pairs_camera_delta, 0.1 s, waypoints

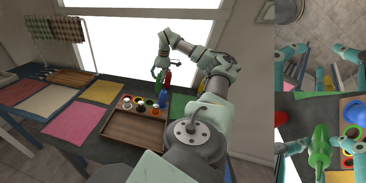R 142 -83 708, 0 75 66, -82 38 -43, 40, tips 0 -27 146, 25 14 146, -24 14 146. L -498 325 119, 0 79 61, -57 50 -65, 58, tips 0 37 146, 32 -19 147, -32 -19 147. Base. Head -55 38. Camera 529, 0 -79 -62

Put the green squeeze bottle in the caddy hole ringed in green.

R: position x=-23 y=+7 z=-9 rotation rx=+0.4 ry=-1.1 rz=-0.8 grip=-14 thumb thumb_x=+0 thumb_y=+11 thumb_z=-4 index index_x=-12 index_y=-8 index_z=-5 middle middle_x=+12 middle_y=-8 middle_z=-6 | L: position x=+0 y=+0 z=+0 rotation rx=+0.2 ry=+0.5 rz=+0.1 grip=-1 thumb thumb_x=+0 thumb_y=+0 thumb_z=+0 index index_x=+0 index_y=+0 index_z=+0 middle middle_x=+0 middle_y=+0 middle_z=+0 | base forward=+0 left=+0 turn_left=+0.0
